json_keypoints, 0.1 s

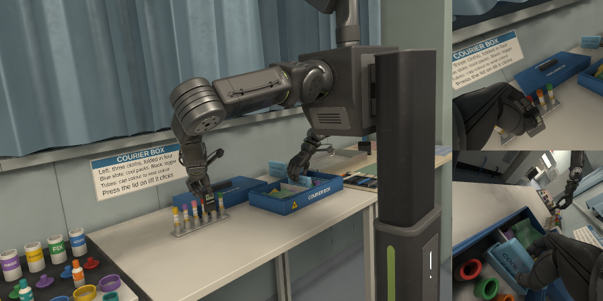R 366 -145 74, 20 2 -98, 1 100 2, 28, tips 13 20 104, 18 60 105, 4 60 105, -10 61 102, -23 63 92. L 402 295 136, -6 -38 -92, -99 16 -1, 11, tips 12 -27 105, 18 -51 105, 3 -51 105, -11 -50 102, -23 -47 92. Base. Camera -464 921 473, 76 -63 -19, -65 -75 -10
{"right": {"points": [341.7, -147.3, 191.0, 365.8, -169.4, 73.1, 366.2, -121.4, 74.0], "thumb": [12.9, 19.5, 104.0], "index": [18.0, 60.3, 105.1], "middle": [3.8, 60.1, 104.5], "ring": [-10.5, 61.3, 102.5], "little": [-22.6, 63.2, 91.6]}, "left": {"points": [408.8, 340.6, 247.3, 386.5, 298.0, 136.2, 417.3, 292.9, 136.4], "thumb": [12.2, -26.8, 104.5], "index": [18.3, -50.6, 105.5], "middle": [3.3, -50.8, 105.1], "ring": [-11.0, -49.7, 102.1], "little": [-22.6, -47.2, 91.6]}, "base": [0.0, 0.0, 0.000]}

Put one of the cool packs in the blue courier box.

{"right": {"points": [341.8, -147.5, 193.6, 365.9, -172.5, 75.6, 366.4, -118.7, 76.6], "thumb": [12.9, 15.8, 104.3], "index": [18.0, 63.4, 105.1], "middle": [3.8, 63.2, 104.6], "ring": [-10.5, 63.5, 102.5], "little": [-22.7, 65.5, 91.6]}, "left": {"points": [409.0, 340.6, 247.3, 392.3, 297.1, 136.3, 412.0, 293.8, 136.4], "thumb": [12.8, -43.8, 98.5], "index": [17.6, -39.8, 101.7], "middle": [2.7, -47.4, 103.5], "ring": [-10.6, -46.4, 100.8], "little": [-22.6, -47.1, 91.6]}}
